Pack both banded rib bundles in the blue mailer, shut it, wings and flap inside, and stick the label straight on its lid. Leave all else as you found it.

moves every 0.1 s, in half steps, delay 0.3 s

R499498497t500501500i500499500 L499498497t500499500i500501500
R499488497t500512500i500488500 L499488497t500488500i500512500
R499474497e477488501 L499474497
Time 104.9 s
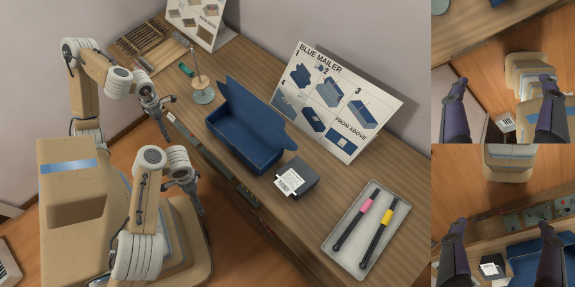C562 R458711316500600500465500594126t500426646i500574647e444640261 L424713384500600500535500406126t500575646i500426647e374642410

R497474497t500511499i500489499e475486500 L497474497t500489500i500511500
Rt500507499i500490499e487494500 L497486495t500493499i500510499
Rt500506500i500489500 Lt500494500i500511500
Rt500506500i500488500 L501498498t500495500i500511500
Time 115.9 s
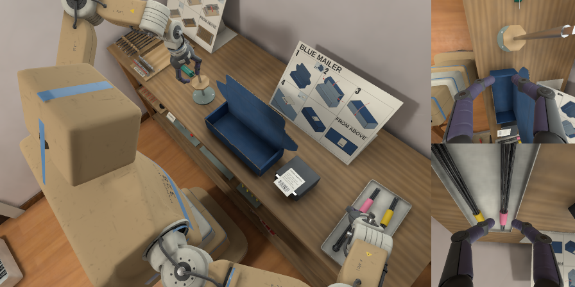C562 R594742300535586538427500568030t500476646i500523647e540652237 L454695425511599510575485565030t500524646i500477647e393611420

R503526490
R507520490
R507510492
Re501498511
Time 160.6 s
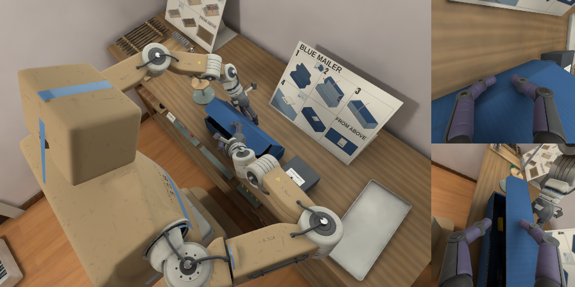C562 R486712373469561573569461561055t500468646i500539646e538658276 L510742400542582461545444431026t500522647i500480647e430657409

R516482516
hold
Lt500499500
R497498497500500500500
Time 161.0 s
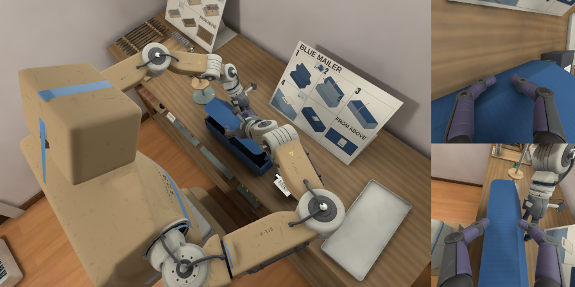C562 R493706378457566562574486566051t500467646i500534646e537651281 L510742400542582461545444431026t500522646i500480647e430657410

hold
R502506501501500498500t500502500i500497500
R511524506503498497500t500505499i500492499
R509538505506498494500t500501500i500498500
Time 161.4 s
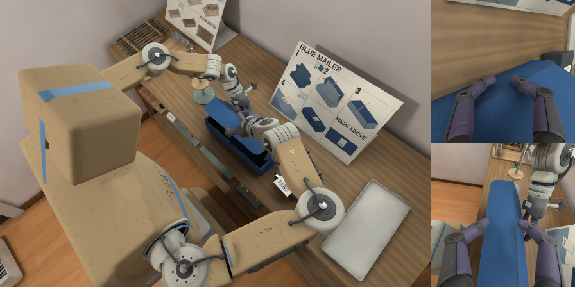C562 R493706378457566561573487567051t500467646i500534646e536651282 L510742400542582461545444431025t500521646i500480647e429657410

R495540494510500488500t500499500i500501500
R487542488512500487500
R490542491512500487500t500498501e501528490
R497544497513500485500t500502500i500497500
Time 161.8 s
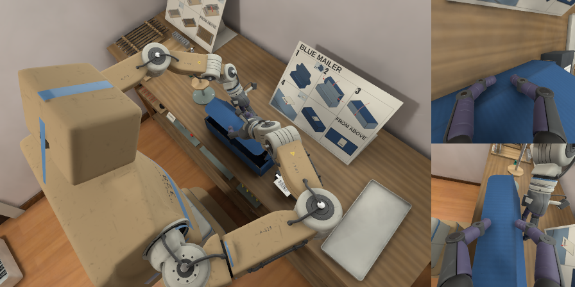C562 R494712379458566563572482567044t500469645i500529646e536654282 L510742400542582461545444431025t500521646i500480647e430657410

R502540501513502485500t500506499i500490498
R506532506515502486500t500514497i500480495
R512528510512500487500t500520494i500472491
R515526513507500490500t500520494i500477493
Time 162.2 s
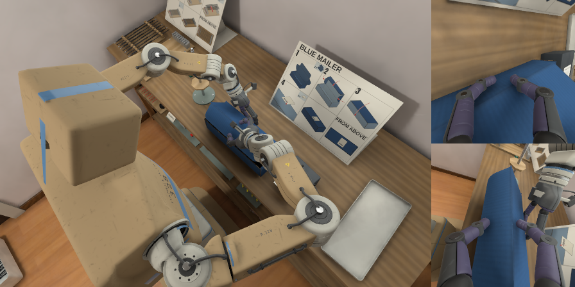C562 R493722379466563569570467564046t500468646i500530646e536662279 L510742400542582461545444431025t500521646i500480647e430657410

R515526511t500520494i500480494
R511530506500502500500i500481494
R503532499497502503500t500514496i500486496
R495530490492502506500t500510497i500490498
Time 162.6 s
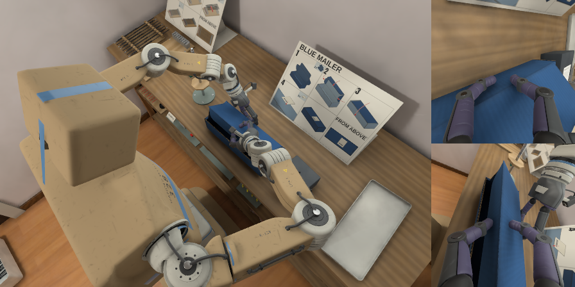C562 R495726381470561573566458562026t500474644i500517642e536665279 L510741400542582461545444431025t500521646i500480647e430657410

R487526481489500507500t500502499i500501501 Lt500501500
R482524478489500509500t500493501i500513504
R478520476486500512500t500490501i500516504e497502503
R479520479483500514500t500492501i500513503e495498509
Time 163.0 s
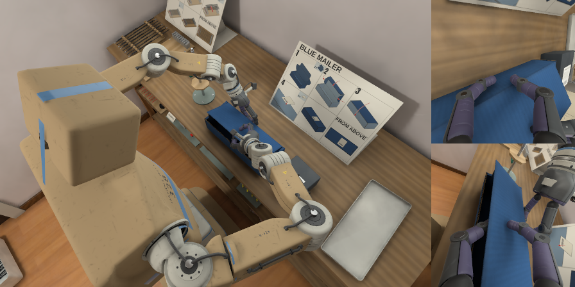C562 R494731380468561573568461562023t500477645i500516643e535669279 L510742400542582461545444431025t500521646i500480647e430657409

R483522486482500517500t500495500i500510502e493500515
R488526490484500518500t500499500i500506501
R494524494488500511500i500503501
R495518496492500506500i500501501
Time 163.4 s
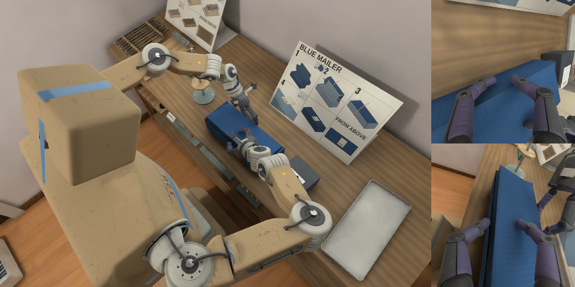C562 R491735376462564567571474565050t500467646i500534646e534669280 L510742400542582461545444431025t500521646i500480647e430657409

Ri500499501 Lt500500501
Ri500498501
Ri500496501
Ri500495501
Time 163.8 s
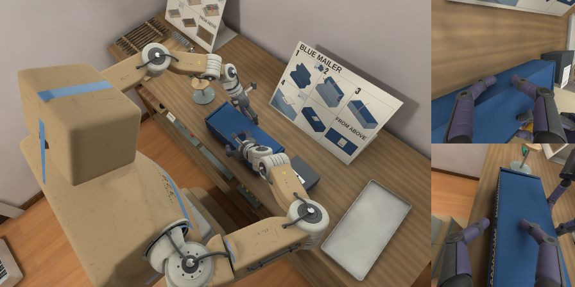C562 R490738375459565564572480566054t500467646i500537647e533671281 L510741400542582461545444431025t500521646i500480647e430657409

R499498497t500497500i500499501 L499490502
R497474497 L506478508500498500500
R501452490499502497500t500511500i500489499 L511460512t500500499
R512442470506504489500t500512500i500487499 L510438509
R524448445513504479500t500512500i500487499 L497422501499498502500
R531454428517506472500t500503499i500493499e527476421 L481414494500496506500
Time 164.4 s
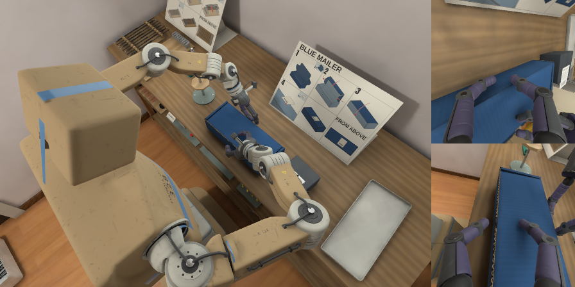C562 R490735375459566564572481566055t500465646i500536648e535668280 L511739402542582461546444431025t500521647i500480647e430655409

R536458419519508466500t500513496i500480494e526478405 L464414489500492513500
R537464415522510465500t500503499i500496499e515490400 L449424484500490521500
R537472415522510465500t500511497i500485495 L450444484497490522500
R539482416520510464500t500495502i500507503 L468468490498494514500
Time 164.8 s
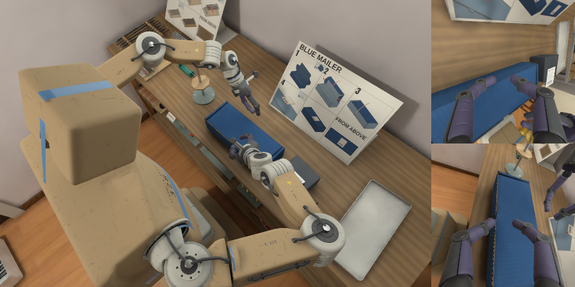C562 R496725363474565571570462560029t500478646i500523646e540662263 L510723402541583463549445432025t500521646i500480647e426641413

R539494416522508465500t500495502 L485486495
R537506415522508465500
R540514412522510465500
R542524413522510465500 L496498499
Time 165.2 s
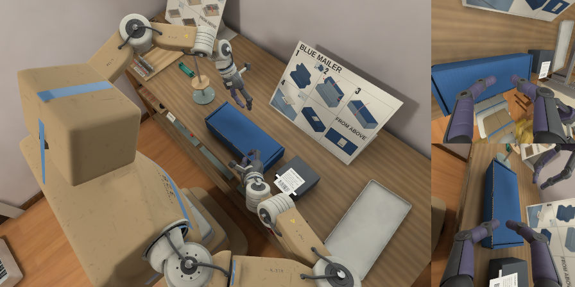C562 R505719345496558582561436548013t500484644i500514644e538666238 L502713400534587465559451436025t500521646i500480647e423633414

R544530413522512463500
R541532417522512463500
R532526431518510468500
R517514459512504481500
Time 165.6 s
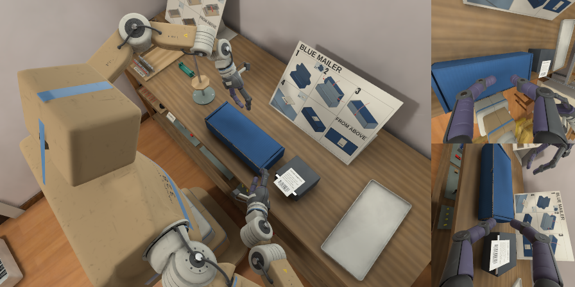C562 R513723327514545588545418535025t500479646i500520647e527672216 L502713400533587464559451436025t500521646i500480647e423633414

R505506483507502492500
Re504504508
hold
hold
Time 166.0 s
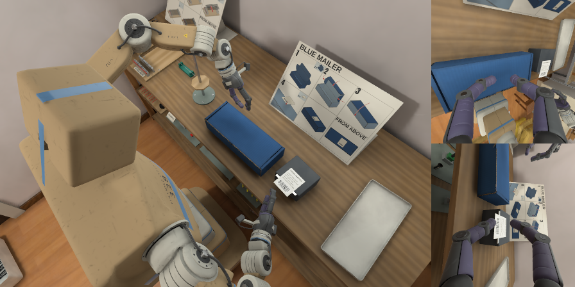C562 R520727315525532592531408524025t500479646i500521647e523674211 L502713400533587464559451436025t500521646i500480647e423633414

hold
hold
hold
R497498503 L497498501
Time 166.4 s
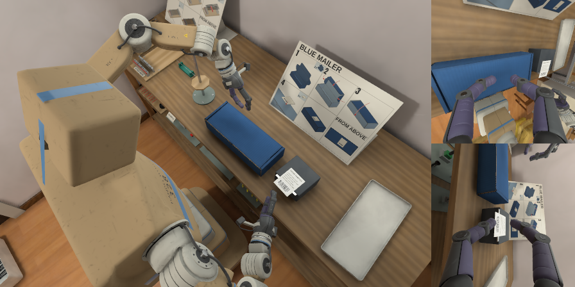C562 R520727314525531592530407523025t500479646i500521647e524674212 L502713400533587464559451436025t500521646i500480647e423633414

hold
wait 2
R507520511511500485500
R517544518522500471500
R521550521525500466500
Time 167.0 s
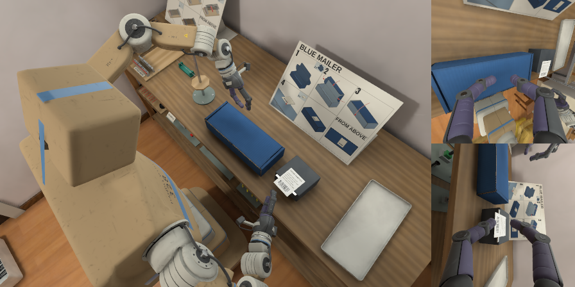C562 R520727315525531592530407523025t500479646i500521647e524674212 L502713400533587464559451436025t500521646i500480647e423633414

R522544522525500468500
R524530522520502475500
R524516522514502483500
R522506522505502491500
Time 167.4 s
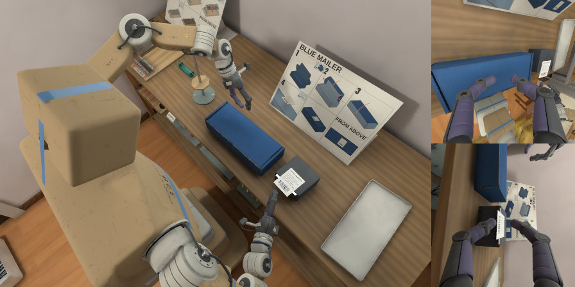C562 R524736319529512595511401509025t500479646i500521647e520690222 L502713400533587464559451436025t500521646i500480647e423633414

R521500519501502496500t500505500i500495500
R513498512
Ri500495500
Rt500505500i500495500
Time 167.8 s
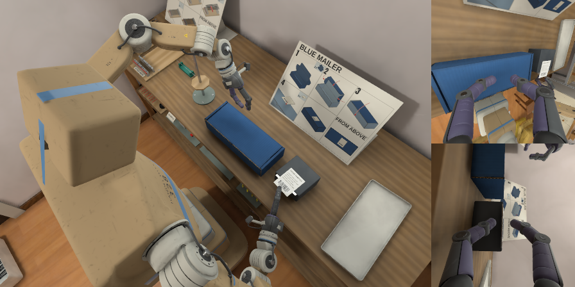C562 R530739323530500595501400500025t500479646i500520647e518696227 L502713400533587464559451436025t500521646i500480647e423633414

R498496499i500495500
Rt500505500i500495500
Rt500505500i500495500
Rt500505500i500495500
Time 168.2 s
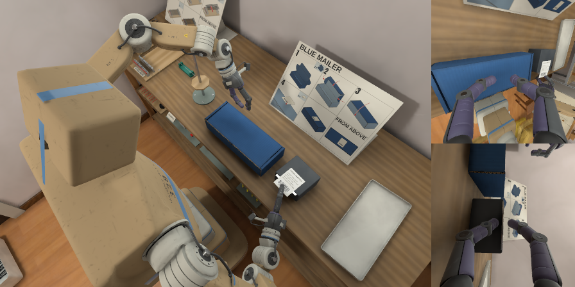C562 R531739324531500595500400500013t500485646i500515647e519695227 L502713400533587464559451436025t500521646i500480647e423633414

Rt500505500i500495500
Rt500505500i500495500
Rt500503499i500494498
Rt500509495i500485492
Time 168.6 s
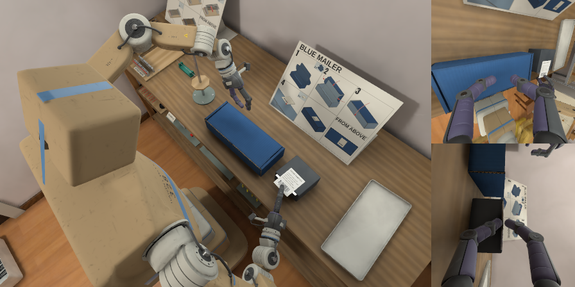C562 R531739324531500595500400500003t500491646i500510647e519695227 L502713400533587464559451436025t500521646i500480647e423633414

Rt500514492i500477487
Rt500515492i500477487
Rt500515492
R497496497
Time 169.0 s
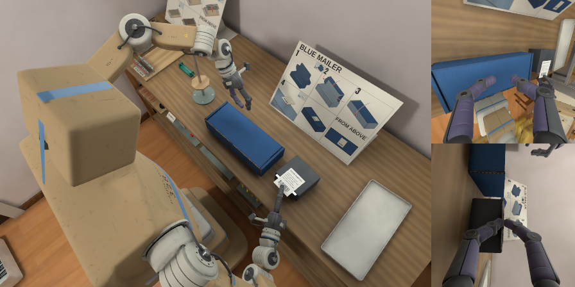C562 R531739324531500595501400500000t500493646i500507647e519695227 L502713400533587464559451436025t500521646i500480647e423633414

R492490493
R487482489
R481470486496500505500t500515492
R485456489493500510500
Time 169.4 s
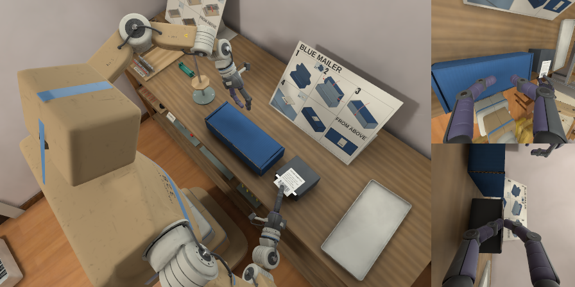C562 R531739324531500595500400500000t500494645i500506646e519695227 L502713400533587464559451436025t500521646i500480647e423633414

R491442495486498517500e532436472
R496434505482498524500
R498434527478498529500
R498442552476494530500
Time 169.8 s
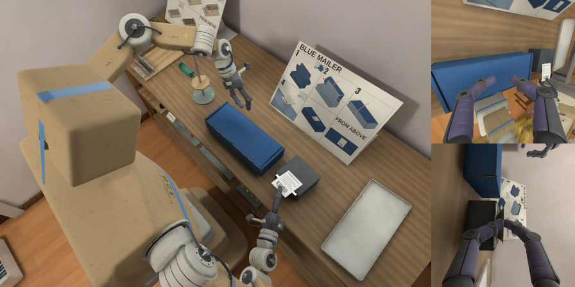C562 R529733322531504595505400503000t500495645i500506646e521690223 L502713400533587464559451436025t500521646i500480647e423633414

R499456577474490528500
R497468596474490528500
R494474605478492524500
R489478608480492523500e544470606
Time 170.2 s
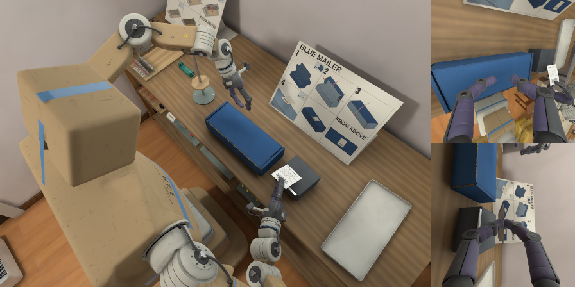C562 R528720330525527593527406521000t500495645i500506646e530673221 L502713400533587464559451436025t500521646i500480647e423633414

R478484604484494516500e535476616
R464490600488496511500
R445496594
R434500582
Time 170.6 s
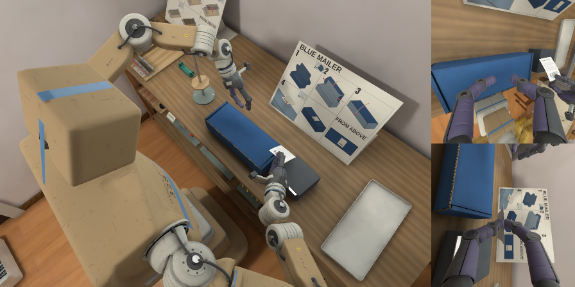C562 R527716352514543589541416535000t500495645i500506646e538668241 L502713400533587464559451436025t500521646i500480647e423633414

R421504571e483522601 L496496499
R412506560e474522595
R407508548e467528584
R410508539e464530575
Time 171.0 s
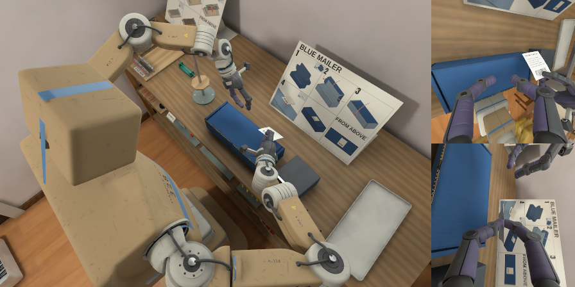C562 R518716370511547588543418538000t500495645i500506646e539671258 L502713400533587464559451436025t500521646i500480647e423633414

R441506521
R472502508
R492498499
hold
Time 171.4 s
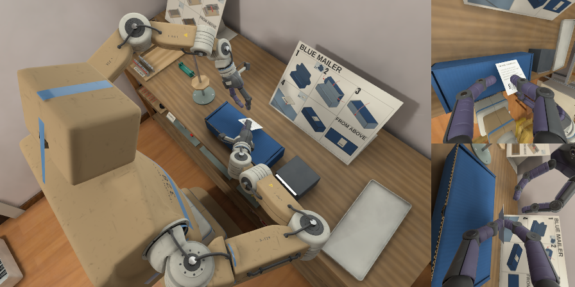C562 R498718382511547588543418539000t500495645i500506646e532677279 L502713400533587464559451436025t500521646i500480647e423633414

hold
hold
hold
hold
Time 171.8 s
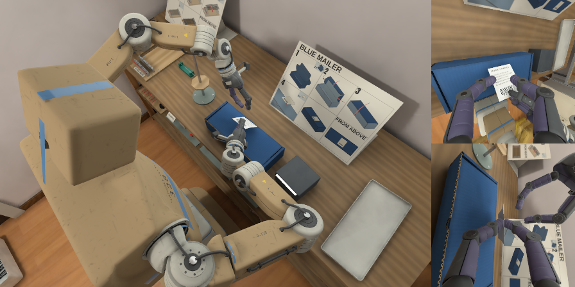C562 R497719383511547588543418539000t500495645i500506646e531677279 L502713400533587464559451436025t500521646i500480647e423633414

R499498496
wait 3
R501518496 L507514483
R500538494 L518532468
R495542490 L525542460
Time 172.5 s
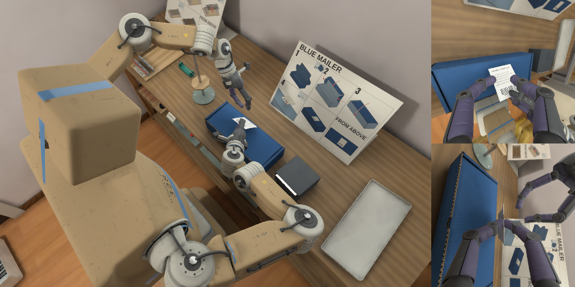C562 R497719383511547588543418539000t500495645i500506646e531677279 L502713400533587464559451436025t500521646i500480647e423633414

R490536486e490518499 L525540462502500501500
R488530486 L519540466
R487528488 L512540468500500500500
R488526490 L500540475
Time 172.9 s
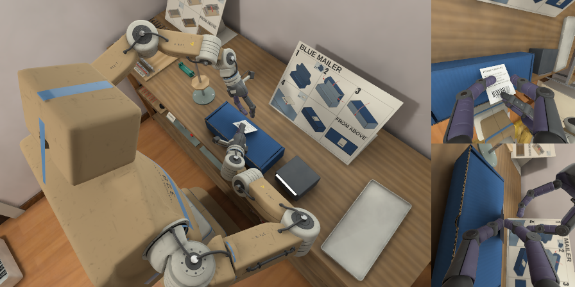C562 R496727381511547587543418539000t500495645i500506646e529682278 L507721393533588464559452435025t500521646i500480647e429639410

R488522490 L491534482
R492512493 L488530490
L493522496
L496516499
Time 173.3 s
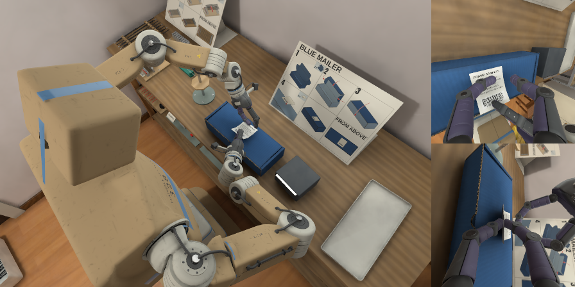C562 R494732379511547587543418539000t500495645i500506646e528685277 L508729388532588464559452435025t500521646i500480647e432643408

L499514497
L497514497
Rt500511495i500484492 L497514497i500495502
R501494503t500504499i500494498 L497512497i500492503
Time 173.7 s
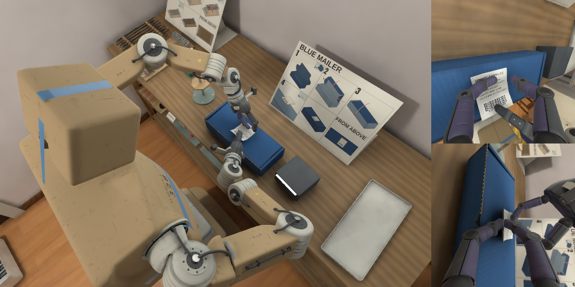C562 R494734379511547588543418539000t500495645i500506646e527686277 L507734388533588464559452435022t500521646i500483645e432646408

R503490503t500499500i500501500 L499512496i500489504
R503490503t500497500i500503500 Li500487505
Rt500495500i500505500 Li500485506
Rt500491500i500508500 Li500482507
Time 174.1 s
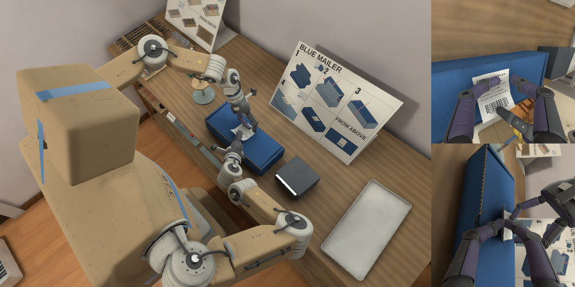C562 R494733379511547588543418539000t500494645i500506647e527686277 L507735388533588465559452435017t500521646i500488643e432647408

R497496497t500490500 Li500481507
R495496494t500491501 Li500479508
R494498494t500494501i500502500 Li500477508
R490498493 Li500476508
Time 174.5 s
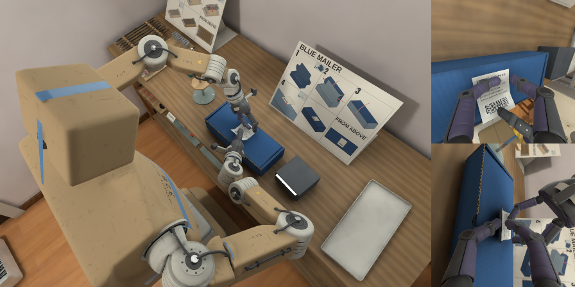C562 R494732379511547588543418539008t500488645i500512646e528685277 L507735388533588465559452435017t500521646i500488643e432648407

R488498490 L497512497i500474507
R487498489 Li500473507
R487498489t500500499 Li500472507
R487498489t500501500 Li500470507
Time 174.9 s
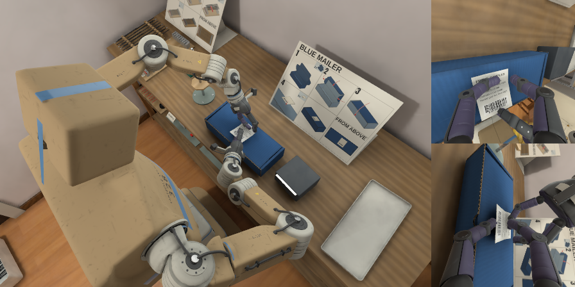C562 R494732379511547588543418538018t500481646i500515647e527686277 L507735388533588465559452435018t500521646i500487644e432647407

R485498489 Li500469506
Rt500501500e503496503 Li500468506
R487496489t500501499 Li500467506
R483496488t500501499 Li500466505
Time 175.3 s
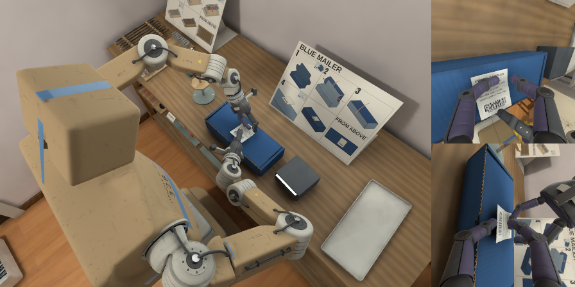C562 R493733378512547588543418538017t500482647i500515647e527686277 L507734387533588465559452435019t500521646i500486645e432647408

R480496483t500502499 Li500465505
R486498485 Li500464505
R486500485 Li500464505
R480498483 Li500463504
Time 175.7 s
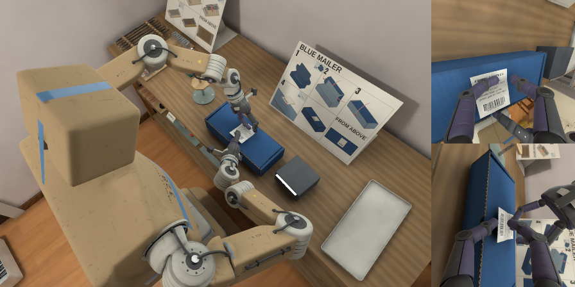C562 R490732376511547588543418539016t500483646i500515647e527686277 L508734387533588465559452435020t500521646i500485645e432647408

R478498483
R487498489 Li500462504
R495498496 Li500462504
R498498499 Li500461504
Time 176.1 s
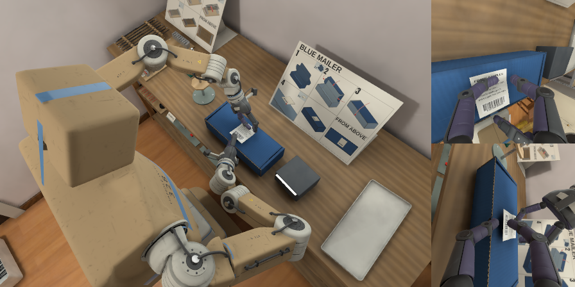C562 R487732373511547588543418539014t500484646i500515647e526688276 L508734387533587465559452435021t500521646i500484646e432647407

hold
Li500460503
hold
Li500459503
R497498501
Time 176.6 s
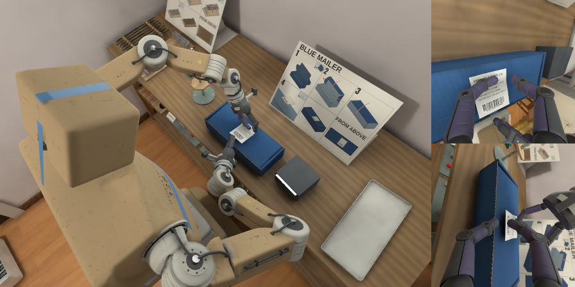C562 R486732372511547588543418539014t500484646i500515647e526689276 L508734387533587464559451435022t500521646i500483645e432647407

Li500459503
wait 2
R511500485e510492488 L500518494i500459503
R522504469e517490474 L509516486
R528512465 L515514478
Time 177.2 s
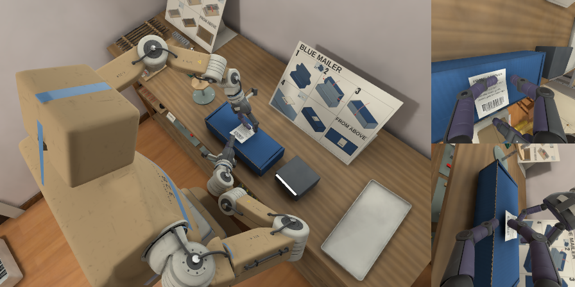C562 R486732372511547588543418539014t500484646i500515647e526689276 L508734387533587464559451435022t500521646i500482645e432647407

R529518467 L519516474
R529520469 L520518471i500469503
R527520473 L520520471i500475503
R526516483 L512522476i500481504
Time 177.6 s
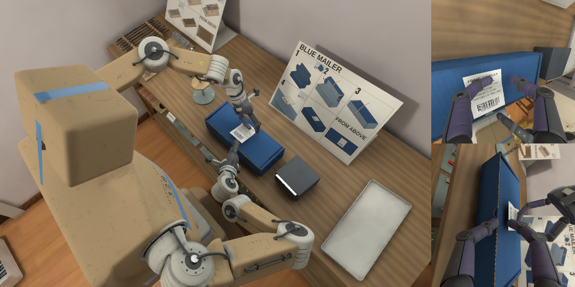C562 R490734366511547588543418539014t500484646i500515647e528688272 L510732385533588466560453435033t500521646i500471646e434647405

R521510492 L497522491i500484504
R509502499 L489522496i500488505
L484522497i500489505
L484520497i500490505
